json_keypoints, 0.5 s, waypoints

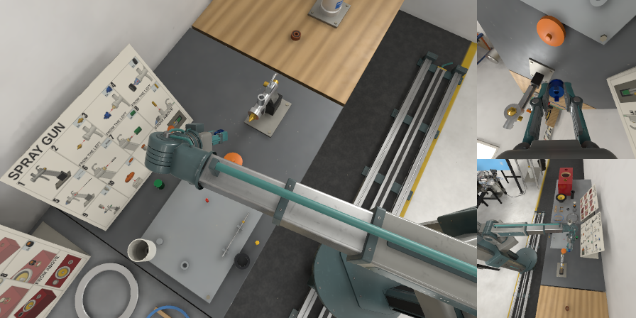R 491 -546 108, -54 -35 -76, 81 -46 -37, 26. Base. Camera 518 -224 856, -8 -31 -95, -96 26 0
{"arm": {"points": [556.6, -503.2, 198.9, 472.8, -535.2, 116.0, 509.7, -556.2, 99.4]}, "base": [0.0, 0.0, 0.000]}

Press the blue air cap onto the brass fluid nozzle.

{"arm": {"points": [546.8, -447.6, 189.8, 451.7, -512.9, 154.9, 462.4, -515.7, 137.3]}, "base": [-0.1, -0.1, 0.000]}
